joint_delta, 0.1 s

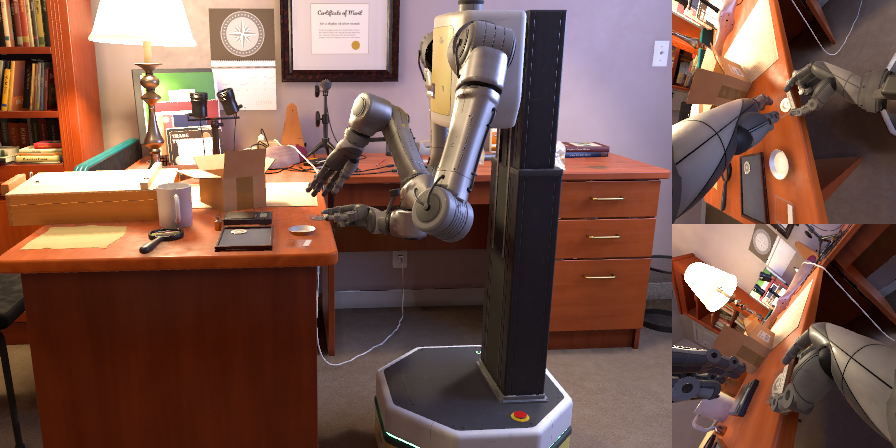R joints -4 3 -66 101 89 96 -5, 414 -11 772, 100 9 -1, 9 -99 -6, 33, tips 13 17 134, 17 84 135, 7 47 79, -11 43 71. L joints 15 24 -53 144 9 -108 -4, 395 107 842, 19 39 -90, -46 85 26, 39, tips 30 -105 101, 29 -154 104, 4 -165 110, -19 -157 105. Torso joints 714. Camera 516 1695 1186, -7 -97 -25, -100 7 0

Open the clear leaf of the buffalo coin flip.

R500500500500500500500504t499498500i500503500m500500502r500500501 L500500500500500500500501t500500500r500498499
